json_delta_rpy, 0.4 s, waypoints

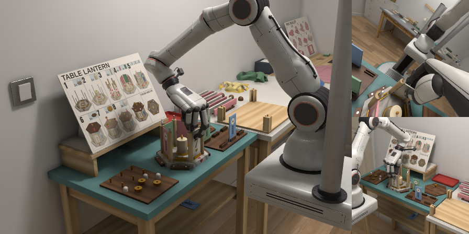R 480 11 120, -6 0 -100, -100 -1 6, 0, tips 21 56 176, 34 76 178, 9 77 177, -14 61 80, -31 59 75. Base. Camera -338 1160 720, 58 -73 -35, -79 -61 -3

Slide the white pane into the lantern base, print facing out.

{"arm": {"position": {"x": 0.0, "y": 0.0, "z": 0.3}, "rotation": {"roll": 0.1, "pitch": -0.1, "yaw": 0.0}, "grip": 0.05, "thumb": {"thumb_x": -1.0, "thumb_y": -6.0, "thumb_z": 1.0}, "index": {"index_x": 0.0, "index_y": 2.0, "index_z": 0.0}, "middle": {"middle_x": 1.0, "middle_y": 2.0, "middle_z": 0.0}, "ring": {"ring_x": -0.5, "ring_y": -0.4, "ring_z": -1.0}, "little": {"little_x": 0.0, "little_y": -1.0, "little_z": 2.0}}}
